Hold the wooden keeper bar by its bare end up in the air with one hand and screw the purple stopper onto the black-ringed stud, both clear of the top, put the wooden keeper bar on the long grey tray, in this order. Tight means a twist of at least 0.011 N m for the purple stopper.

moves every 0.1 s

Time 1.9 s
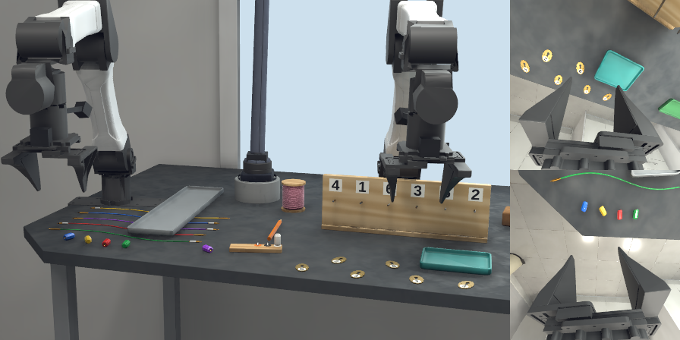C513 R418577552501600502599499489075 L565578536499600501599501489075

R500500500500500500460 L500500500500500500467
R507500499498497500460 L496502501500504500500
R517501498496493499460 L490504503500512500500
R529503498493488498476 L483507505501521500500
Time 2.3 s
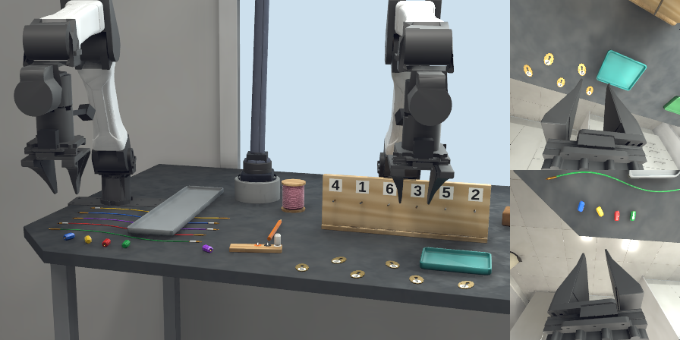C513 R422578551502600500600498494026 L562579537499600501598501480042

R540504497490484497500 L476508506501529499500
R546504497489481497500 L472508506500533499500
R548505497489480497500 L471509507500535499500
R548506497489481497500 L472509508500535499500
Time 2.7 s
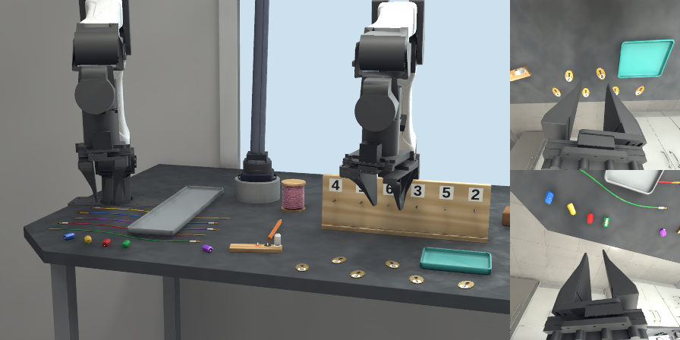C513 R440581551507599489598495519026 L551581539500600501580501440042

R548507496489481497500 L472507507500535499500
R548508496489481497500 L472506507500534499500
R549508496489480497500 L473506507499534499500
R549512498491480497500 L472507507499535499500
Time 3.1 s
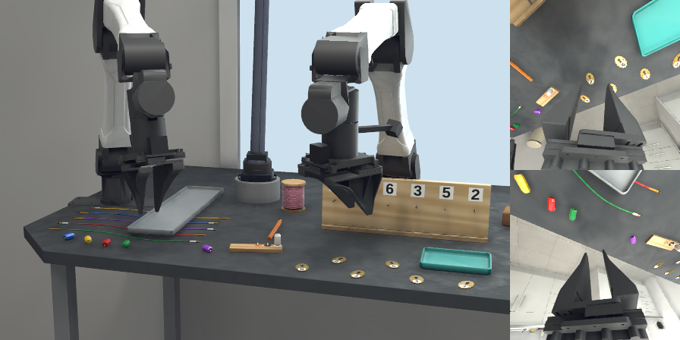C513 R456585550513597480591496540026 L541583541500600501550501413042

R549518499492480497500 L472507506499535500500
R543521500494483498500 L474506505499532500500
R537521500495485499500 L477508506500528499500
R529521501497488499500 L481509506501523498500
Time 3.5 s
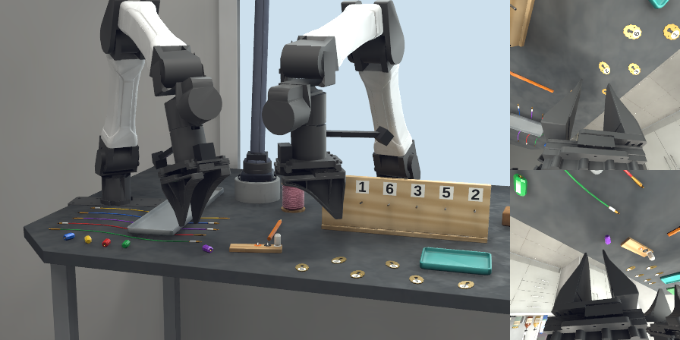C513 R474591549522594473579499562026 L530585543500600501505501400042

R520521502498491499500 L486508504501517498500
R512518503 L492508502500511498500
L496506500
R503507502501498500500
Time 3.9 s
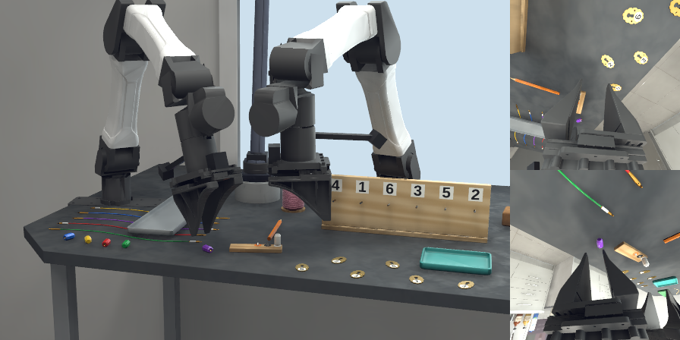C513 R478595550524593472576500565026 L527585544501600501494501400042

hold
hold
R504508503501499500500
R507512505502501499500
R508515506502502498500
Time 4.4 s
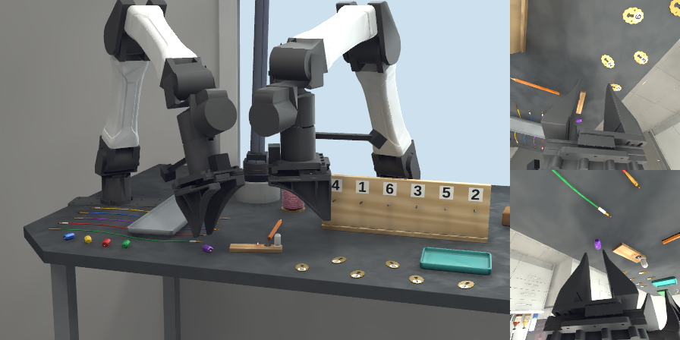C513 R479596550525593472576499566026 L527585544501600501494501400042

R506516506
R505516505502501499500
R504516504
R503515503
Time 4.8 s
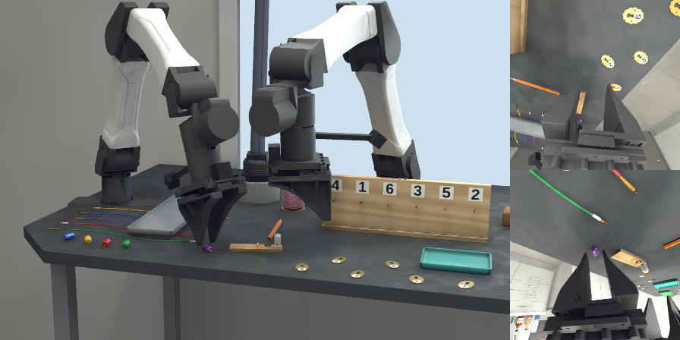C513 R480600551526593472577498564026 L527585544501600501494501400042

R502513503
hold
hold
R501506503501500499500
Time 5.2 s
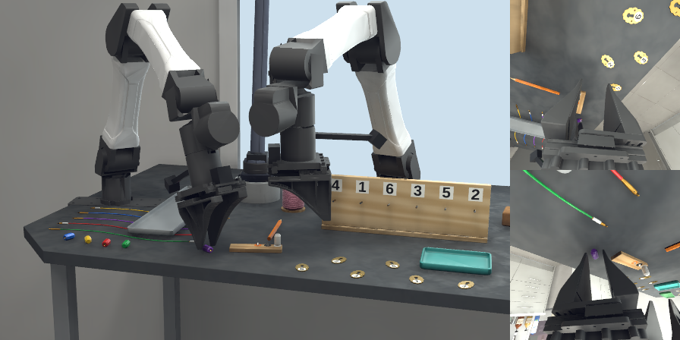C513 R480601551526593472577498564026 L527585544501600501494501400042

R500502500499501498500
R499498497497501498500
R500495497497501497500
R500494497
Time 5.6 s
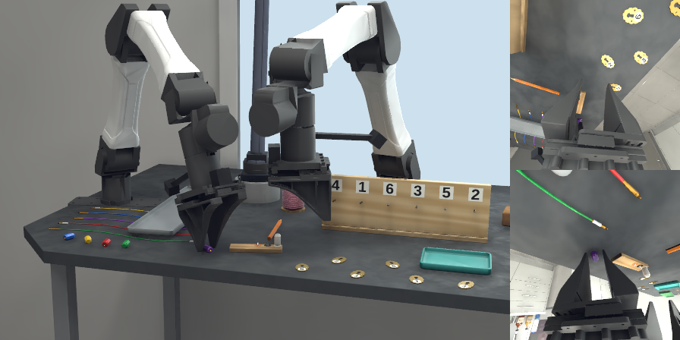C513 R480602551527592471577498564026 L527585544501600501494501400042

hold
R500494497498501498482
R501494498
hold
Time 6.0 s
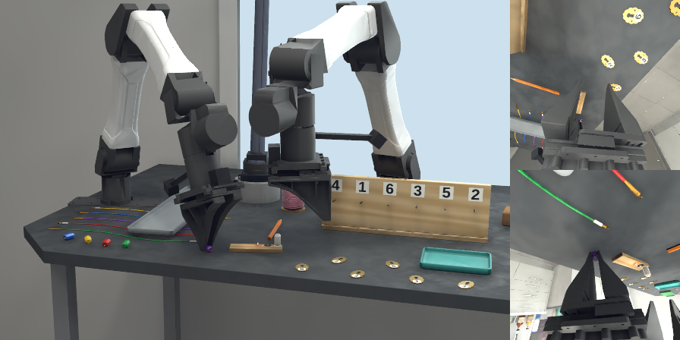C513 R479602550526592471577498563010 L527585544501600501494501400042

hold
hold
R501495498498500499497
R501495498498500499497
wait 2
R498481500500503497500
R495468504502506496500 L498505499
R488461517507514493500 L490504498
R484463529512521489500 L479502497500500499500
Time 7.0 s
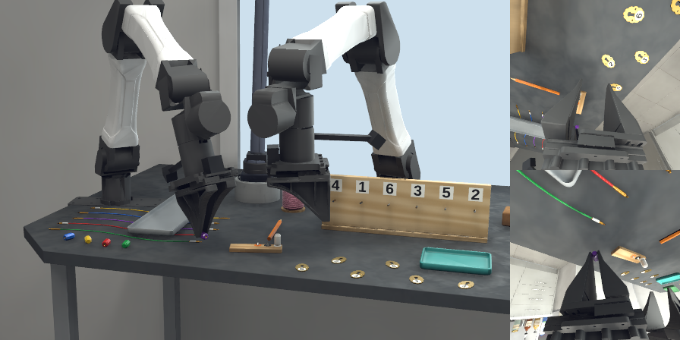C513 R477595554527593474582492556011 L526586544501600501493501400042

R482469534514524487500 L466502498
R482477536516525487500 L458503501
R483485536517525487500 L455506506
R485489534518525487500 L457509510500500499500
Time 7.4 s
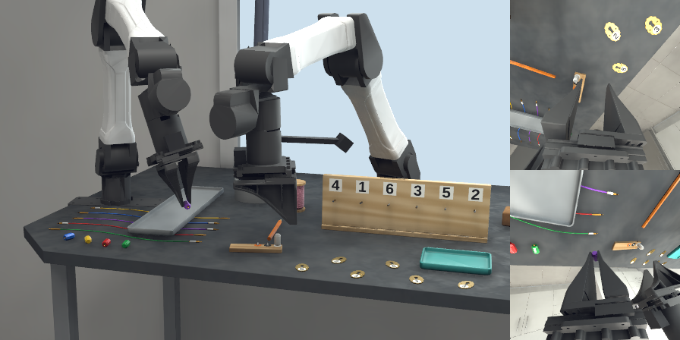C513 R469585565535592483593469522010 L511587543500600500494500400042

R487492531517526487500 L456513514500500500500
R490493527516525487500 L456515517500500501500
R493495522514522488500 L463516519
R495497518513519489500 L473515519
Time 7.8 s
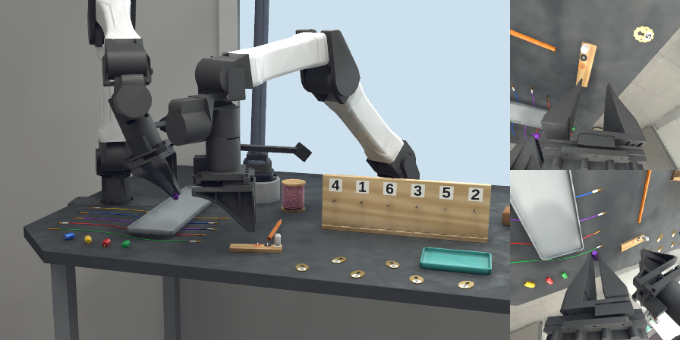C513 R464583575544589490588455484010 L494591548498600499494499400042

R496499513510515492500 L484514516502500497500
R497499510508511494500 L492512512503500497500
L496509508
R500498504502503498500 L498506505
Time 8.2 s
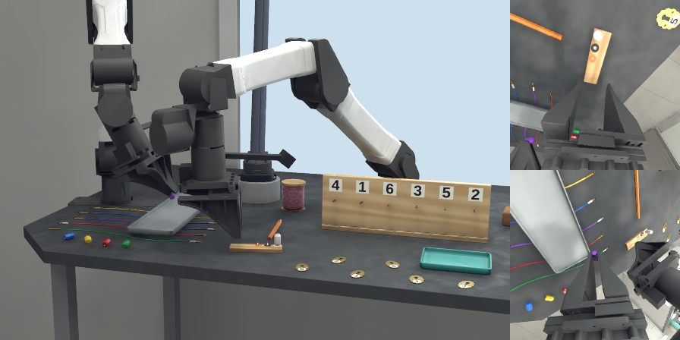C513 R463584578549587492581451466010 L490594551500600500493500400042

hold
hold
L496505505500503502500
L494506506500505504500
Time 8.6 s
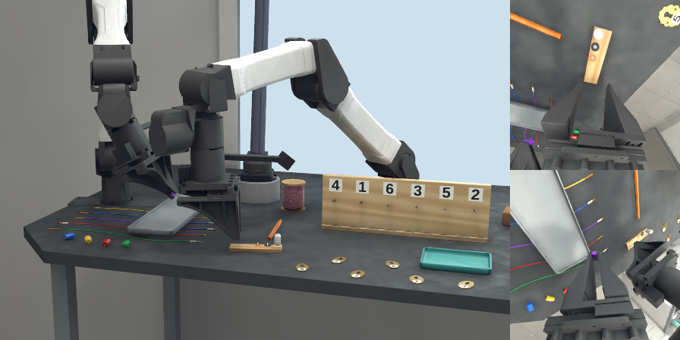C513 R463584578549587492580451466010 L489596552498600500492500400042

R500498503 L495508508500506504500
L496506506500505504500
L495502504
L495499502
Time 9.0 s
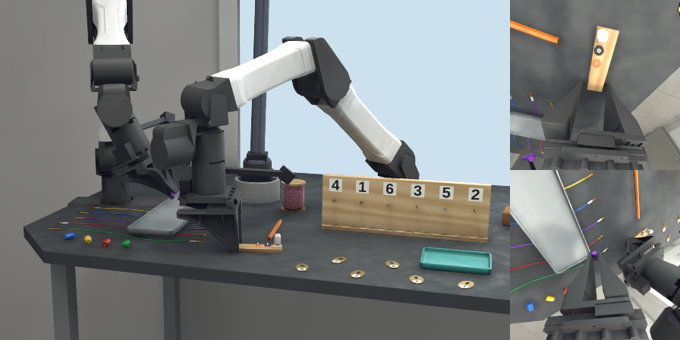C513 R463584578549587492580451466010 L488601553497600501488501401042

L495497501499501504500
L496496501
hold
hold
L497496502499501502460
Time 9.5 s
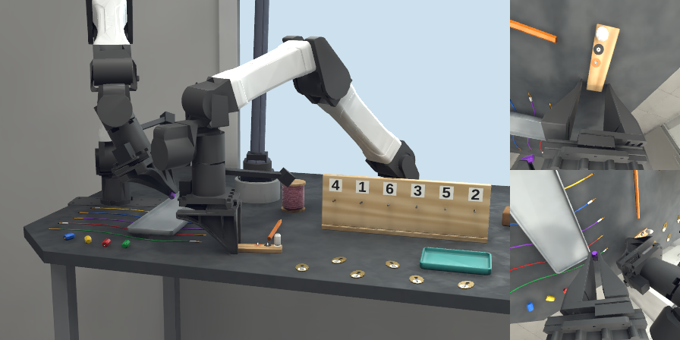C513 R463584578549587492580451466010 L488602553496600500488500401042

L497496502499501502460
L497496502500501502465
hold
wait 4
R500495505501503498500 L496480502500495504500
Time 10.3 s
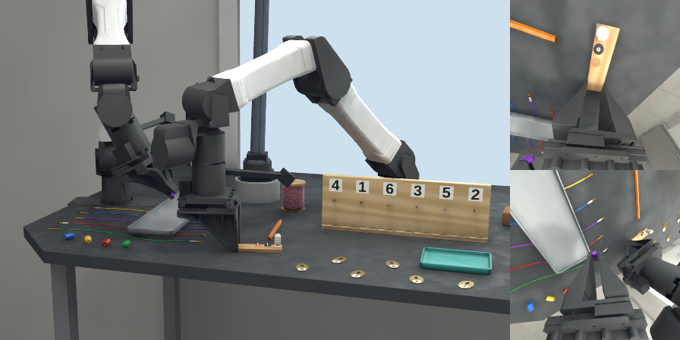C513 R463584578549587492580451466010 L488602553496600500488499401025

R499491508503505497500 L495465502500488507500
R499486511505507496500 L489456505499479513500
R499483513506508495500 L484455507498471517500
R500480511505509494500 L483458509498466519500
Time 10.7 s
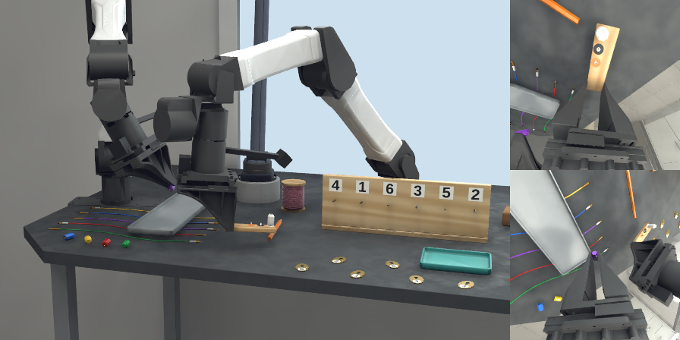C513 R462579580551585493576451457010 L485590555485599497513499401025

R501478509504510494500 L484465511498466518500
R501479509505510494500 L486471511499466518500
R500480509506509494500 L485475511499466518500
R500481509506509494500 L485476511499467518500
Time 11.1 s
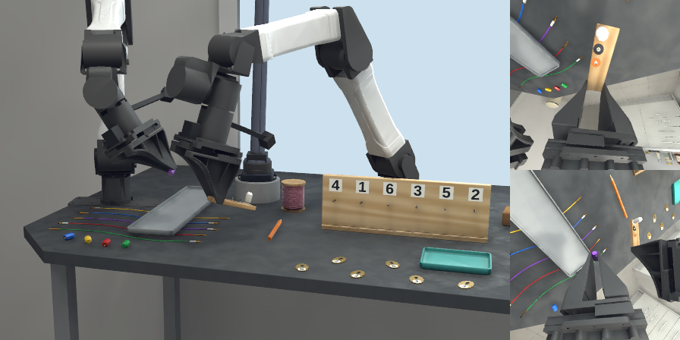C513 R462573584556582492567450445010 L479580558467593482558505418025

R500481508505509495500 L484476511499467518500
R501481506504509495500 L485476510498466519500
R501484505504508495500 L485477508498466519500
R501487506505507495500 L486478507498467518500
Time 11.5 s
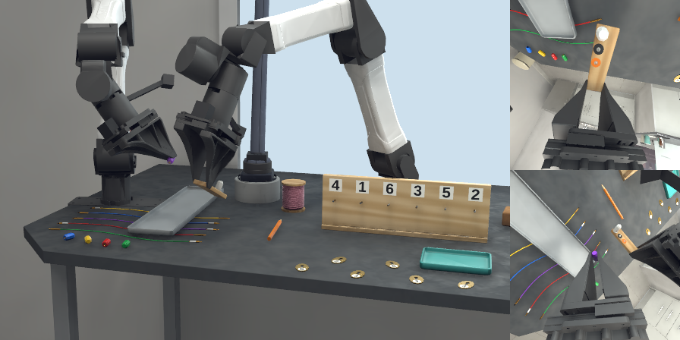C513 R462568586559580492557451434010 L473573562460584463586520452025

R502490508505507495500 L486480507498469517500
R503491508505506496500 L489482508499473515500
R504492508505505496500 L491485507499478513500
R504494506506505496500 L493487505498482511500
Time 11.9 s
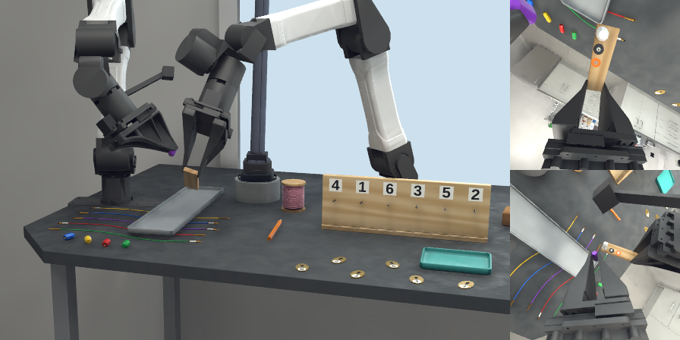C513 R462565588562578492551453428010 L469569564462577449592534483025

R503496504506505497500 L495489504498487508500
R503498502504505497500 L497490502499493506500
R503498500503505497500 L499492501499497504500
R503499498502504497500 L499493501
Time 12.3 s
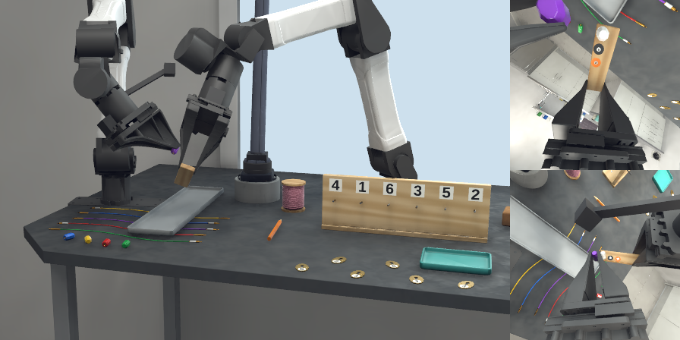C513 R463564589564577493546456423010 L467567565464574443591541496025

R502500496501504497500
R501501496500503498500
R501501496
R501501497499502499500
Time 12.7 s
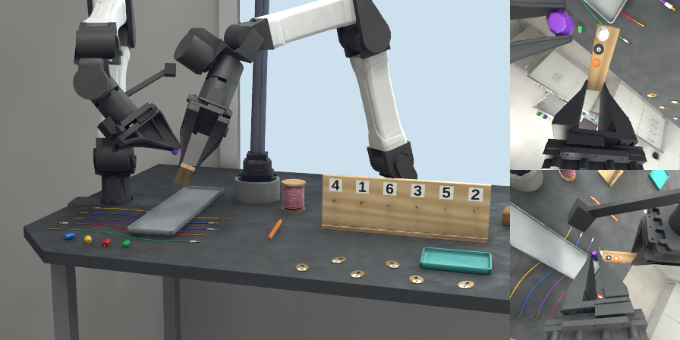C513 R464564588565576492542456421010 L467567565465574443591541496025

R500501497
hold
hold
R509501491502500496500
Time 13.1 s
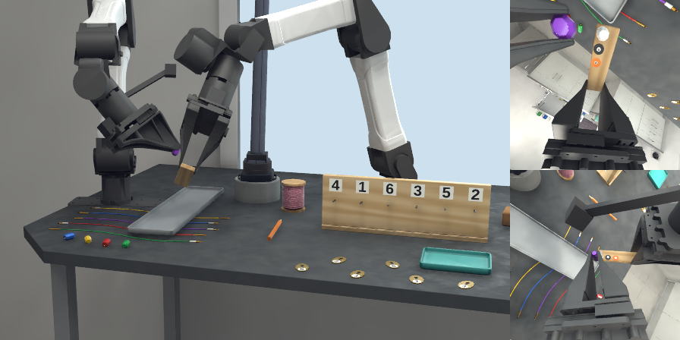C513 R464564587565576491541455420010 L467567565465574443591541496025

R518503484505499493500
R518506481506499492500
R512505483504499493500
R505504486
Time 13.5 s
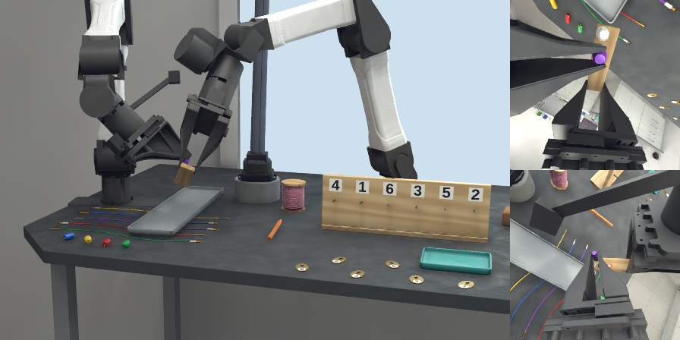C513 R470567582570571497539459418010 L467567565465574443591541496025

R500503488498500497500
R498502491
R498502492
hold
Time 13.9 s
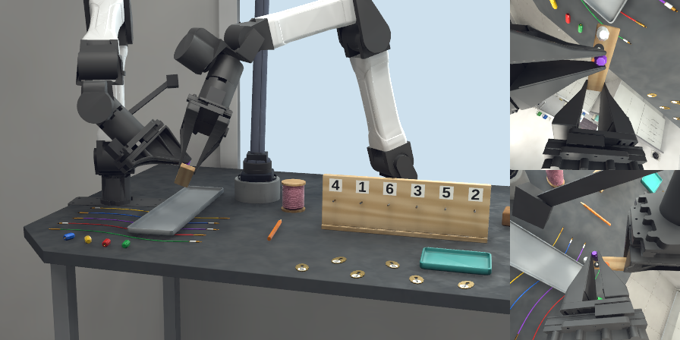C513 R469569579572570497538457418010 L467567565465574443591541496025

hold
R500499496
hold
R500500497
R498503497500500499500
R497507498
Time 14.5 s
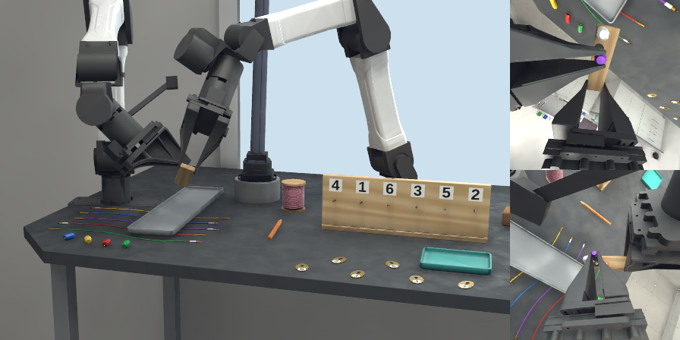C513 R469570579572570497538458418010 L467567565465574443591541496025

R497507498
R498506499
hold
hold
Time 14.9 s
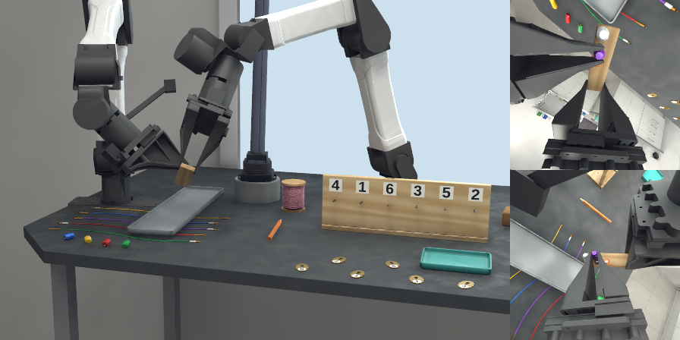C513 R468571578571570496538457418010 L467567565465574443591541496025

hold
R500504499501500499500
R499505498
R499505499
R499504499
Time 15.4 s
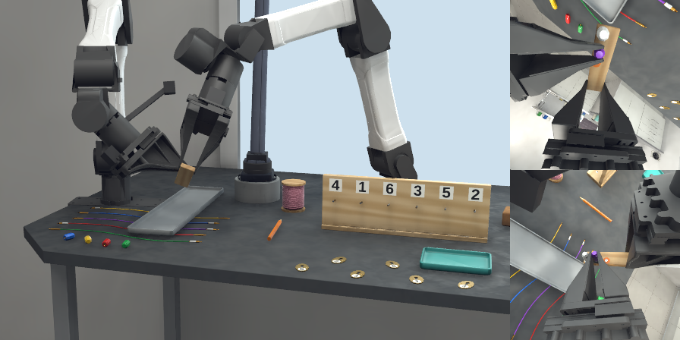C513 R468572578571570497538458417010 L467567565464574443591541496025

R500504499500500500500
R499505499
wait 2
R497506497501501502500
R495507496501501504500
hold
R495507496500502503500
R496506497498506500500
R496505498495511496500
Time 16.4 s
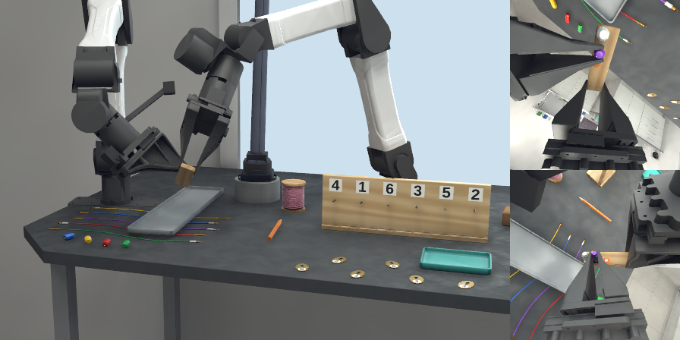C513 R468572578572569495536457417010 L468567565465574442591541497025

R496506499494515494500
R496506499495515494500
R496506499496515494500
R496505499496514494500
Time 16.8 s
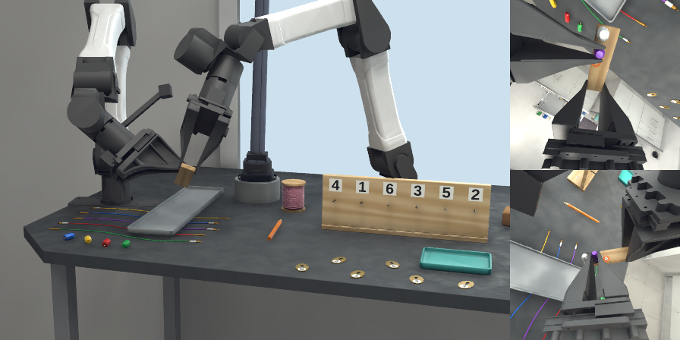C513 R468571578578559478515447416010 L468567564465574442591541497025

R499501501498508495500
R502496502499502496500
R503494503500500497500
hold
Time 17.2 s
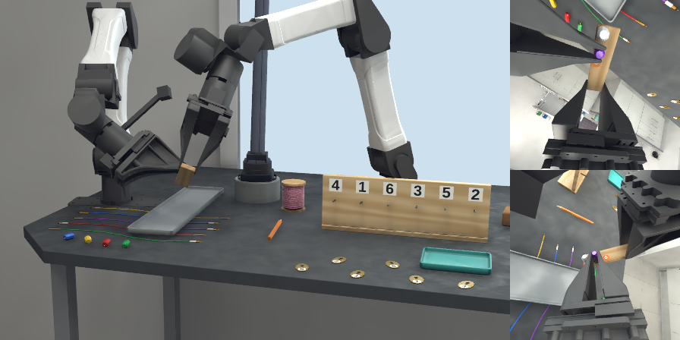C513 R468571578579554472508445417010 L468567565465574442591541497025

R501495502499500497500
hold
hold
R501498501500500499504
R499500501500500500500
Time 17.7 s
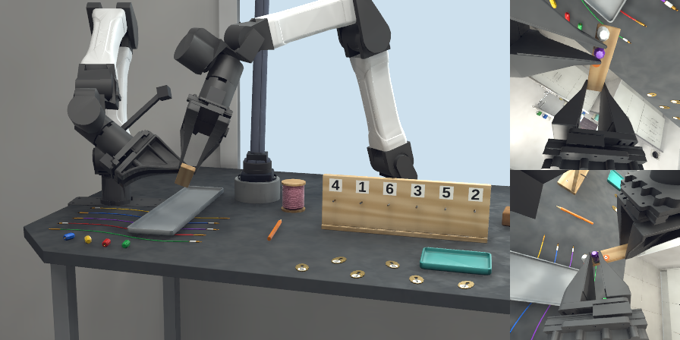C513 R468571578579554472508445417014 L468567565465574442591541497025

hold
R499500501
R496498501
R493497502501500499500
R489496502
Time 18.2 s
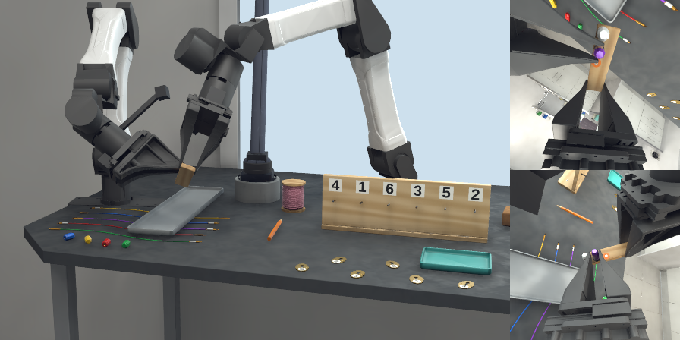C513 R466571578579554472508445417014 L468567565465574442591541497025

R487495502501500500538
R492499504500502505500
R499502506498504509500
R501503506497506512500
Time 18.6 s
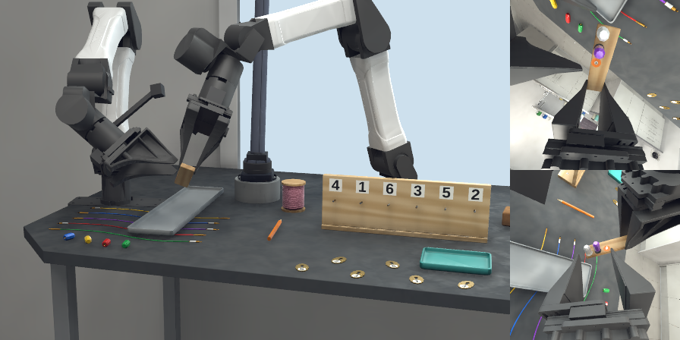C513 R463571579575558469508445417052 L467567565465574443591541497025

R503505507498507512500
R503507508499507512500
R502507509500506512500
R500506506500504508500
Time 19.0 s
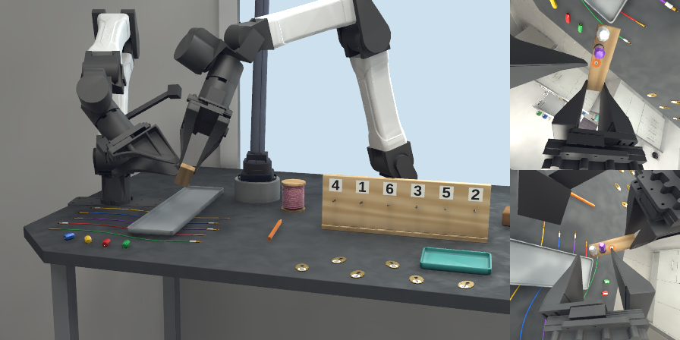C513 R464572581564567462510444418052 L467567565465574443591541497025

R500504504501502504500
hold
hold
R526512498502500501500 L499496500499500501500
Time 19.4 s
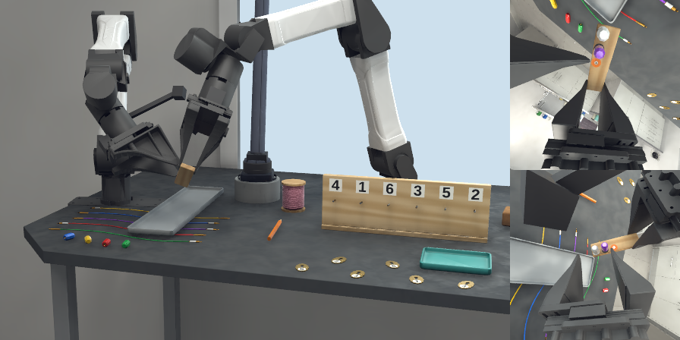C513 R464572582560570460511444418052 L467567565465574443591541497025

R549520496 L499498499
R543523505504498501500 L500493492497497502500
R514519513505499502500 L500487486495495503500
R489508513 L499488488
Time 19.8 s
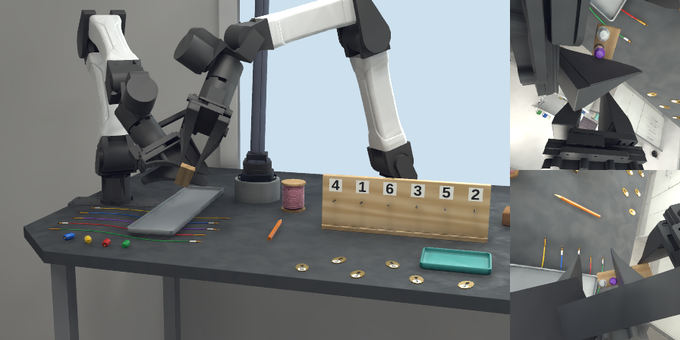C513 R478577582560570462512445417052 L468567563466573441591541498025

R476501513504499501500 L498488490496497503500
R468498514505499501500 L499489490
R469497512 L500490489
R479496505504501501500 L501496494498498501500
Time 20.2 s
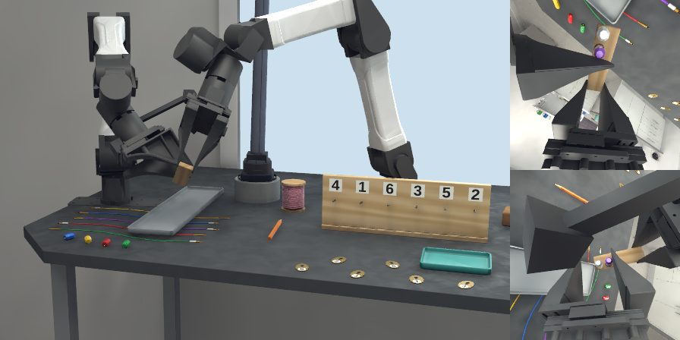C513 R469574583560569461512443419052 L467567564464573442591542497025

R494498498503501500500 L502502500500500499500
R521508495503501500500 L502503501500501499500
R543516496503501501500 L502501498500500499500
R537520506503499501500 L503495491497497500500
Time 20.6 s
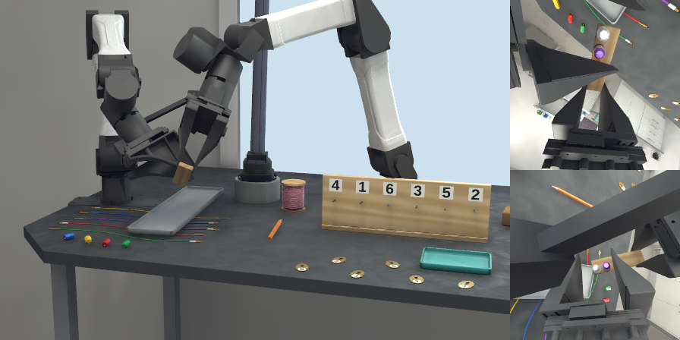C513 R472575581560570461512445417052 L467567564464573442591542497025

R513519514505499502500 L503488485495495502500
R489509513
R475501512504499501500 L501490489
R467498513
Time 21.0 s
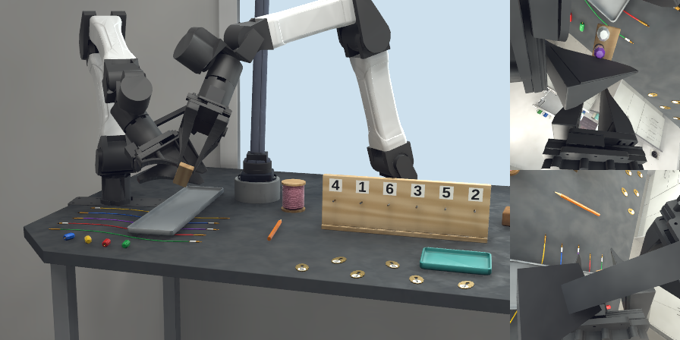C513 R476576583560570461512444418052 L467567564465573441591542497025

R468497511505500501500 L502491489497497502500
R479497505504501501500 L503496494498499500500
R493498497503502501500 L502501500500501499500
R521508495 L502501500
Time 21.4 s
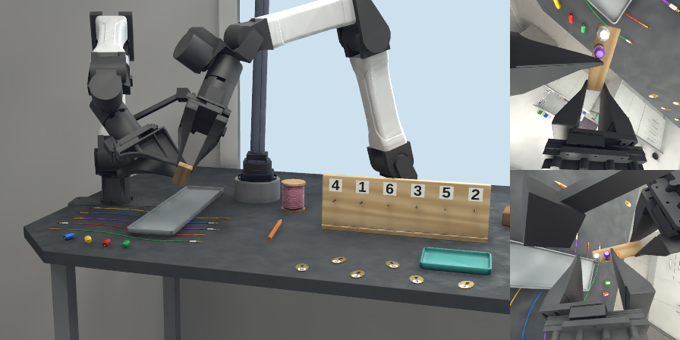C513 R467573583561569461512443419052 L467567564464573442591542497025

R542518496503501502500 L503500498
R536521507504499502500 L504494491497497500500
R512519514505500502500 L504489485495495502500
R491508513 L503489487
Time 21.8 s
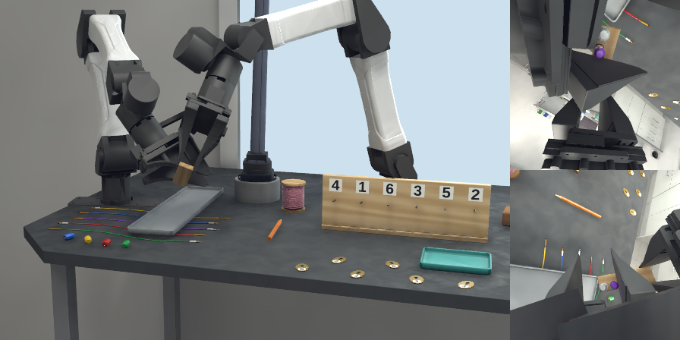C513 R478577583560571462512445417052 L467566564465573441591542497025

R479501512504499501500 L502490488
R472500513
R472500513 L503490487
R481503512
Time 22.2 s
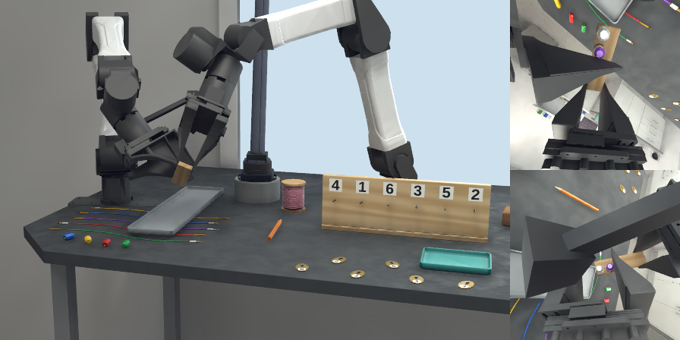C513 R470574583561569461512443419052 L467566564464573442590543497025

R490506511506500501500
hold
hold
R499505503504501501500 L503497494498499500500
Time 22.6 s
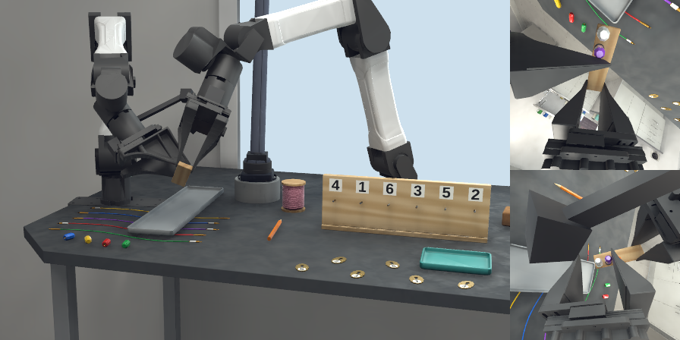C513 R468573583561569460512443419052 L467566564464573442590543497025

R503503495502502501500 L502502500500501498500
R516509494502503501500 L502503501
R529516497503502501500 L502501499
R523520508504500501500 L502495490498497501500
